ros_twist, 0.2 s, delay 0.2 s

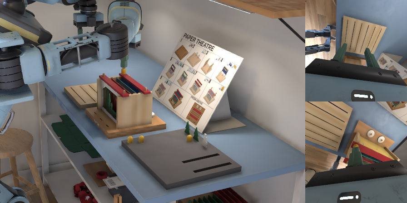R 528 94 969, -1 0 -100, 69 -72 -1, 0. L 449 302 1002, -1 0 -100, 100 6 -1, 55. Base. Camera -74 -1633 1535, 36 86 -36, 93 -37 3

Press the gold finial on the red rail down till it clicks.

right_twist: {linear: {x: -0.001, y: 0.000, z: -0.031}, angular: {x: 0.00, y: 0.00, z: 0.00}}
right_gripper: {position: 0.000}
left_twist: {linear: {x: 0.000, y: 0.000, z: 0.000}, angular: {x: 0.00, y: 0.00, z: 0.00}}
left_gripper: {position: 0.055}
cmd_vel: {linear: {x: 0.000, y: 0.000}, angular: {z: 0.00}}
